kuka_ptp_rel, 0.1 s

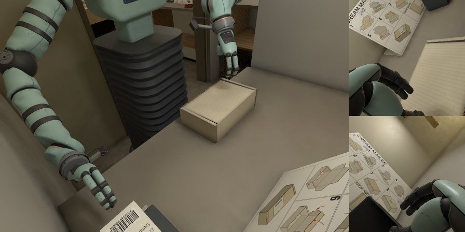R joints 10 60 -33 65 55 47 -10, 514 -540 922, 86 -5 -50, 50 -3 87, 30, tips 13 18 104, 18 60 105, 3 61 105. L joints 67 22 -65 91 65 -82 73, 483 -64 975, -3 2 -100, -85 52 4, 30, tips 13 -18 104, 17 -61 105, 4 -61 105. Torso joints 335. Base. Camera 775 -571 1286, -57 52 -63, 74 66 -12

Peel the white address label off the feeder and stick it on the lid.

R: PTP_REL {A1 0.82, A2 -0.37, A3 -0.37, A4 -1.01, A5 -0.45, A6 -0.07, A7 0.56}
R: GRIP(29.7)
L: PTP_REL {A1 0.00, A2 -0.02, A3 0.00, A4 -0.08, A5 0.01, A6 0.05, A7 -0.06}
